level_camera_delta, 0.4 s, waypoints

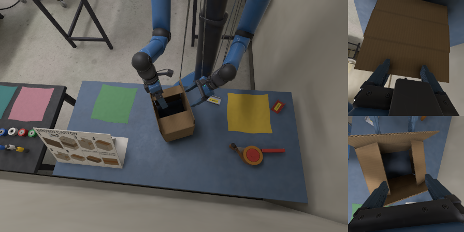R -104 750 368, 26 93 -27, 26 -34 -90, 94. L 37 800 394, -73 64 -21, 28 0 -96, 81. Base. Camera 1067, -6 94 34, 100 6 0

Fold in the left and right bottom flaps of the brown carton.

R518531502508501506499 L499500500501501500500 B500500500
